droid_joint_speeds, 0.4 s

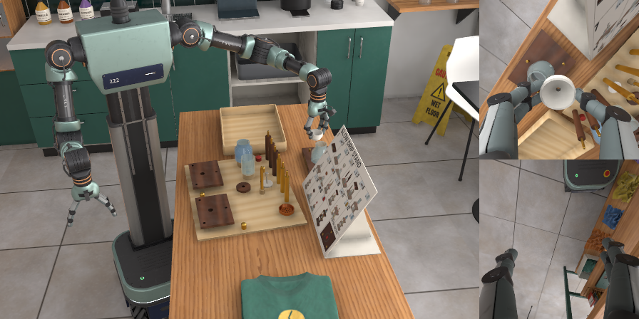R joints 10 8 104 9 -114 -88, 457 -274 117, 0 0 -100, 0 100 0, 126, tips 0 -75 146, 12 74 147, -12 74 147. L joints 3 68 77 68 -89 97, 408 629 186, -1 -1 -100, 33 -94 0, 44, tips 0 30 145, 12 -31 146, -12 -31 146. Torso joints 809. Base. Camera 1926 -301 1230, -78 31 -55, 39 92 -4

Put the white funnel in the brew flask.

[0.00, 0.00, 0.00, 0.00, 0.00, 0.00, 0.00, 0.000, 0.000, 0.000, 0.000, 0.000, 0.000, 0.000, 0.000, 0.000, -0.13, 0.01, -0.36, 0.06, 0.27, -0.32, 0.77, 0.000, 0.000, 0.000, 0.000, 0.000, 0.000, 0.000, 0.000, 0.000, 0.000, 0.000, 0.000, 0.000]
